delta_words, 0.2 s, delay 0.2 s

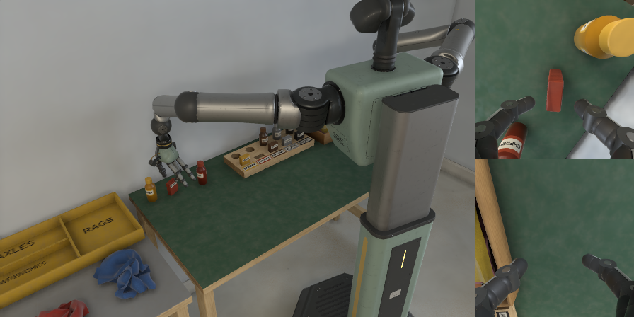R 545 933 1650, 0 100 0, 57 0 -82, 61, tips 0 -40 145, 23 101 131, 0 39 147, -23 103 129. L -329 998 1347, -1 100 -1, -83 0 55, 44, tips 0 32 145, 23 -102 129, 0 -30 146, -23 -102 129. Base. Camera 1083, -3 57 82, 100 6 0

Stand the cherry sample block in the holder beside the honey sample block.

R right 0 open 1i500502498m500501500r500500500 L right 1 down 28 tipaway 0 open 1i500500501m500500500r500500500 B500500500
